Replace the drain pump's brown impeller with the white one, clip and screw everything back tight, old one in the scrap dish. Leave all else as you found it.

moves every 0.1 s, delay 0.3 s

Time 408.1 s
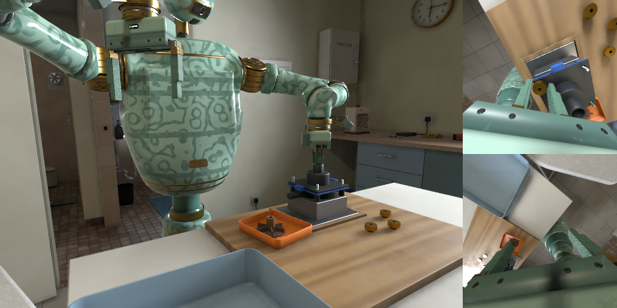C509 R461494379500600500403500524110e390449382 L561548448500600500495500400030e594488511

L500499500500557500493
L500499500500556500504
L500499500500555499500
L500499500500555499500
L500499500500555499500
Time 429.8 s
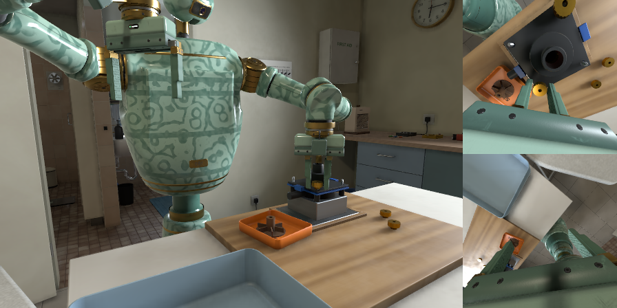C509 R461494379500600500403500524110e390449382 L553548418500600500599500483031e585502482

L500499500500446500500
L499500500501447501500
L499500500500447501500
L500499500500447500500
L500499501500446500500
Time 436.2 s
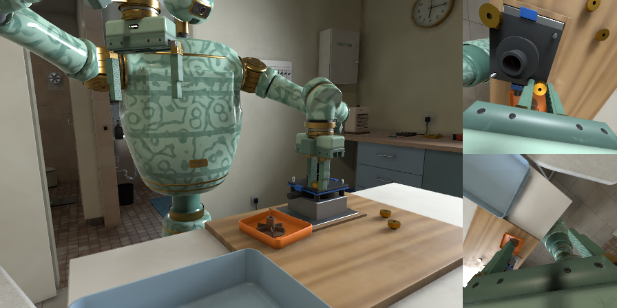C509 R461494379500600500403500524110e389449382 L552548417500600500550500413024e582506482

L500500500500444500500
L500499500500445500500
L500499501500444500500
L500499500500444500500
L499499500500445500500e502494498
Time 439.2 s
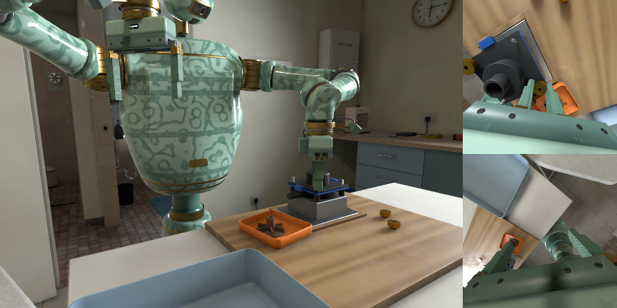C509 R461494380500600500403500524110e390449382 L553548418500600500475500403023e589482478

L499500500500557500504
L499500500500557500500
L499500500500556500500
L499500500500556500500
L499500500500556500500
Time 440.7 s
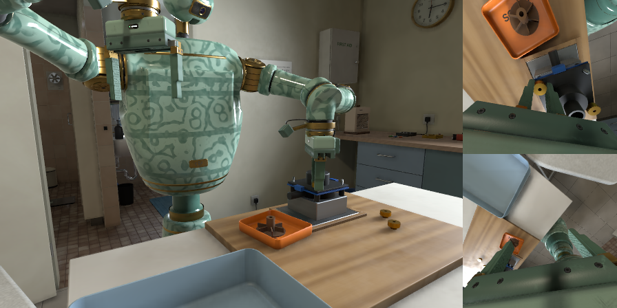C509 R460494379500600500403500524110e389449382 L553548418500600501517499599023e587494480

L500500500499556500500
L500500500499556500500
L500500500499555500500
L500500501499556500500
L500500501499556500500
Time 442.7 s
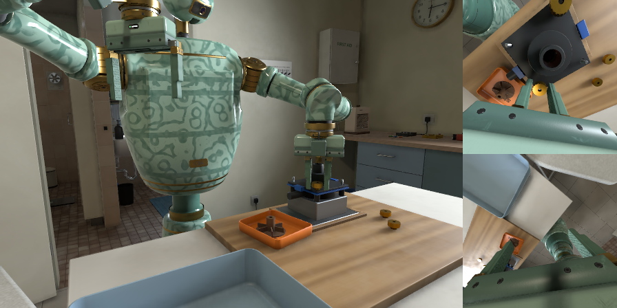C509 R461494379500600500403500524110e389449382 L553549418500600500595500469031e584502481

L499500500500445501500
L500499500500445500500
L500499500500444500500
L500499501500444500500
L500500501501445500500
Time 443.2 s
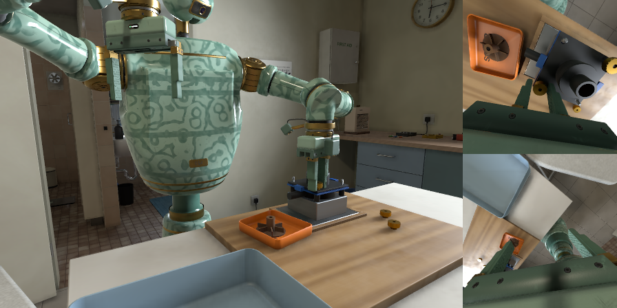C509 R460494379500600500403500524110e389449382 L553549418500600500569500572031e586498481

L500499500501445501500
L499499500500445501500
L500499500500444500500
L500499500500444500500
L499499500500444500500
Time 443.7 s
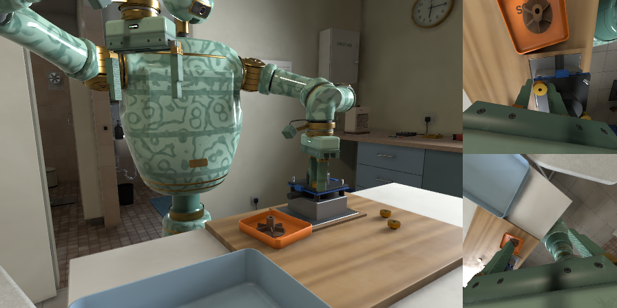C509 R460494379500600500403500524110e389449382 L553548418500600500485500599031e587493480

L499500501500444500500
L499500501500445501500
L500499500500445501500
L500499500500445501500
L500499500500444500500
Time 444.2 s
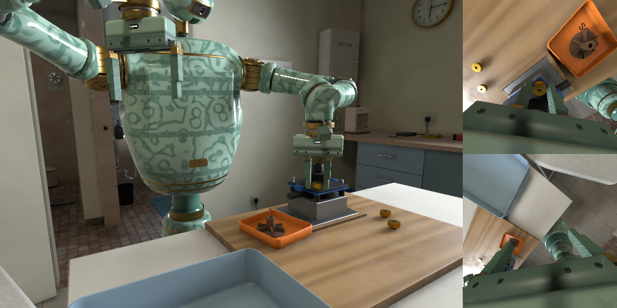C509 R460494379500600500403500524110e389449382 L553548418501600500407501538031e588488479

L500499501500444500500e501496499
L499499500500445501500
L500500500500445501500
L500499500500445500500
L499499501500451500487
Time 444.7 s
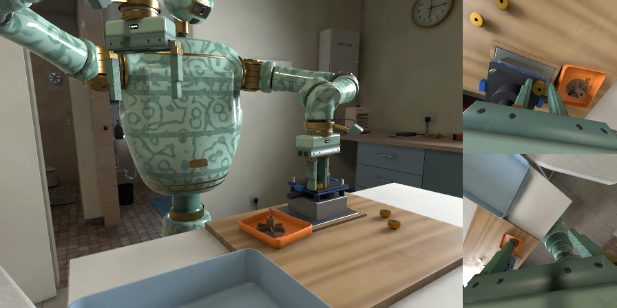C509 R460495379500600500403500524110e389449382 L553548418500600500426500432031e589485478

L500499501500490500500
L500500501500530500500
L500500499500552500500
L500500499500556500500
L500500499500557500493
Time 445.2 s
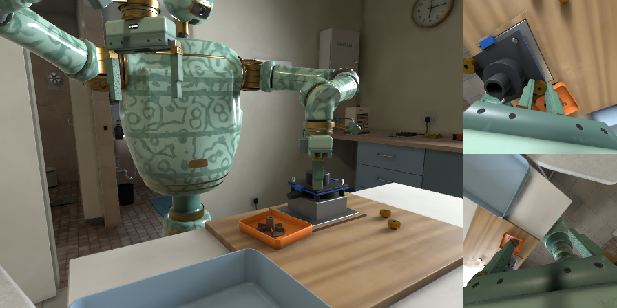C509 R460494379500600500403500524110e390449382 L553548418500600500475500403023e589482478

L500500499500556500504
L500500499500557500500
L500500499500557500500
L500500499499557500500
L499500499499556500500
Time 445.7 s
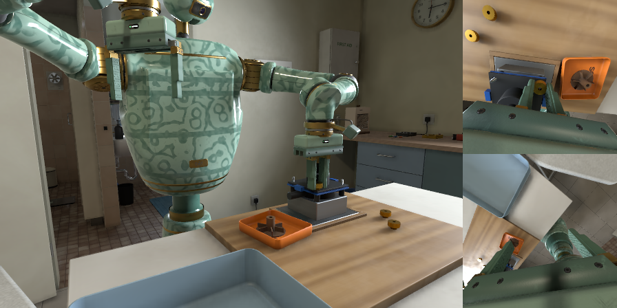C509 R461494380500600500403500524110e390449382 L553548418500600500405500469022e589485479

L499500499500555500500
L499500499499556500500
L499500499499556500500e497512502
L499500500499556500500
L499500500499557500500
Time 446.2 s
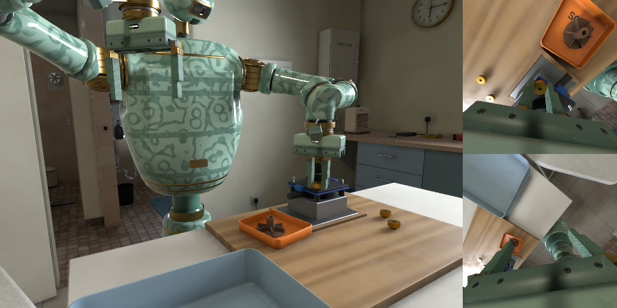C509 R461494380500600500403500524110e390449382 L553548418500600500424500565023e588489479

L499500500499556500500
L499500500499557500500
L499500500499556500500
L499500500499556500500
L499501500499556500500
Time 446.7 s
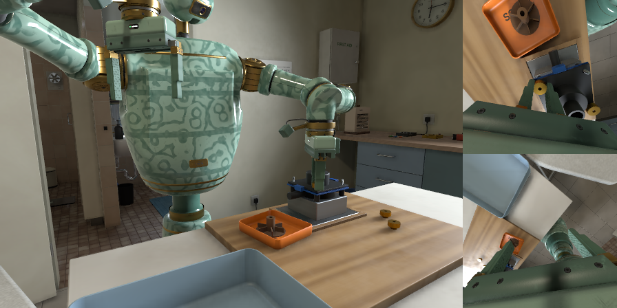C509 R461494379500600500403500524110e389449382 L553548418500600501516499599023e587494480

L499501501499556500500
L500501501499556500500e496512503
L500501501499556500500
L500501501499556500500
L500501501500556500500
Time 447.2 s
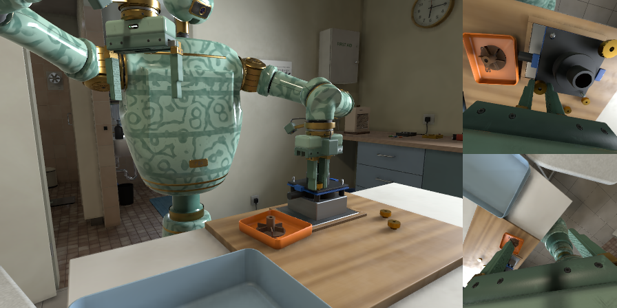C509 R460494379500600500403500524110e389449382 L553548418500600500593500538023e586498481

L500501501500556500500
L500501501500555500500e495512502
L500501501500551500500
L501501501500534500500
hold
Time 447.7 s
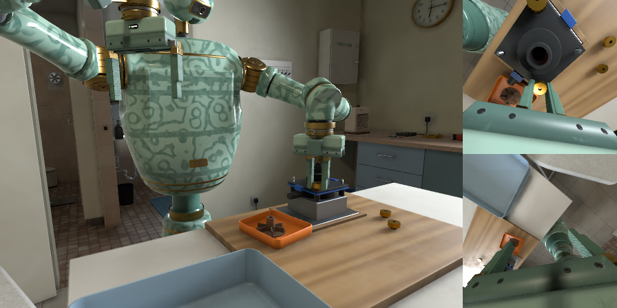C509 R460494379500600500403500524110e389449382 L552548417500600500580500440023e584502481

L501501501500502500500
hold
hold
L500500500500500500500
hold
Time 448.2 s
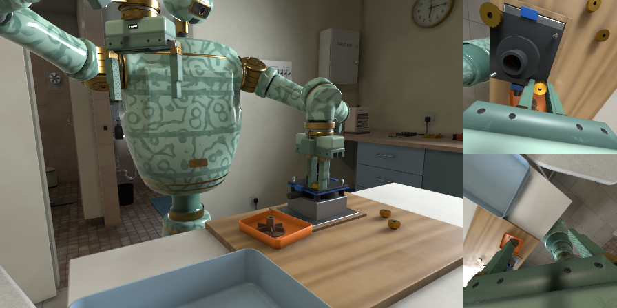C509 R460494379500600500403500524110e389449382 L552548417500600500550500414023e582505482

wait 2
L501500501500476500510
L501500501500454500508
L500500501500445500500
L499500501500444500500
L499499500500443500500
L500499500500444500500
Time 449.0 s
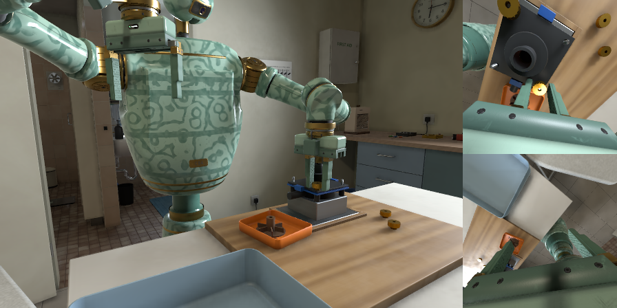C509 R461494379500600500403500524110e389449382 L553548418500600500575500434031e583504482

L500500500500445500500
L500499500500445500500
L500499500500444500500e502495499
L500499500500444500500
L499500500500444501500
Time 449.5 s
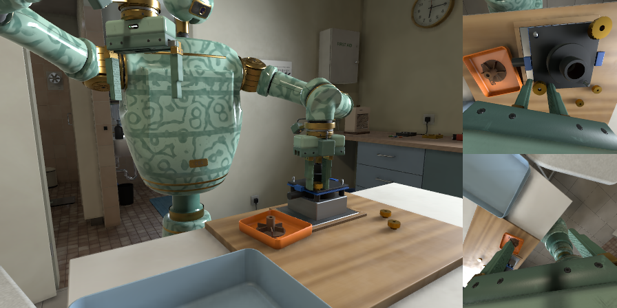C509 R460494379500600500403500524110e389449382 L553549418500600500596500530031e586498481

L500499500500445501500
L500499501501444500500
L500499501501445500500
L499500500500444500500
L500500500500445500500
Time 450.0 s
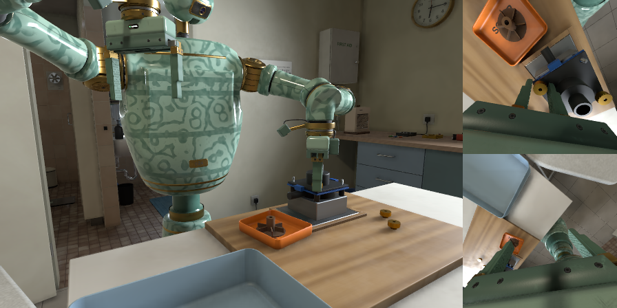C509 R460494379500600500403500524110e389449382 L553549418500600500524500597031e587495481

L500499500500445501500
L500499501500444501500
L500499500500444500500
L499499500500444500500
L499499500500445500500
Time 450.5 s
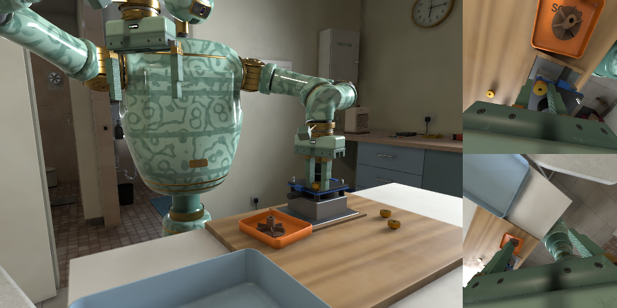C509 R460494379500600500403500524110e389449382 L553549418500600500438500578031e588490480

L500499501500445501500
L500500501500444501500
L500500500500444500500
L499499500500444500500
L499499500500444501500
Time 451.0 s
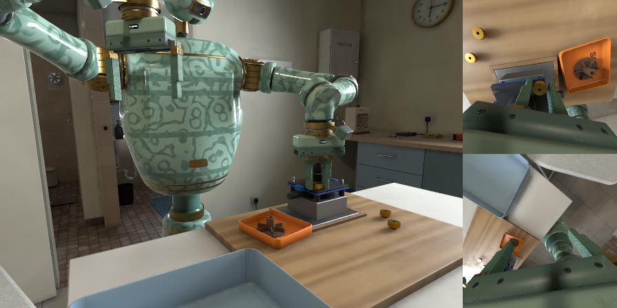C509 R460494379500600500403500524110e389449382 L553548418500600500403500477031e589486479

L500499501500445501500e500496500
L500499500500452500470
L500500501500490500500
L500500500500531500500
L500500500500552500500
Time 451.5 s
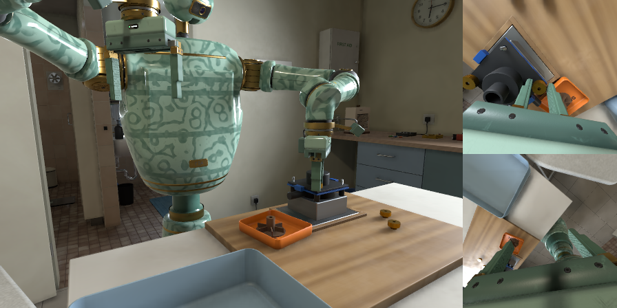C509 R460494379500600500403500524110e389449382 L553548418500600500469500405031e589482478

L500500500499557500500
L500500500499557500500
L500500500500556500500
L500500499500557500500
L500500499499557500500
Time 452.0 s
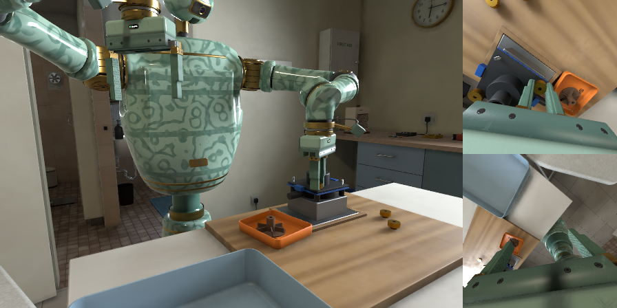C509 R460494379500600500403500524110e389449382 L553548418500600500431500427022e589484479

L500500500499557500500
L500500500499556500500
L499500500499556499500
L499500500499557499500e498511501
L499500500500557500500
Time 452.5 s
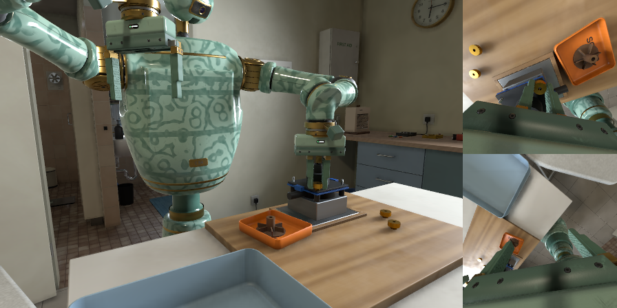C509 R460494379500600500403500524110e389449382 L553548418500600500403500523022e588488479

L499500500500555500500
L500500500499547500500
L500500500499539500500
L500500500499536500500
L500500500499535499500
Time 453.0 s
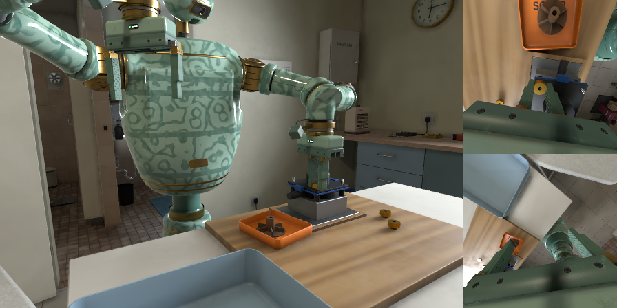C509 R461494379500600500403500524110e389449382 L553548418500600500470500595022e587492480

L500500500499534499500
L500500500499535500500
L500500500499535500500
L500500500499535500500
L500500501499534500500
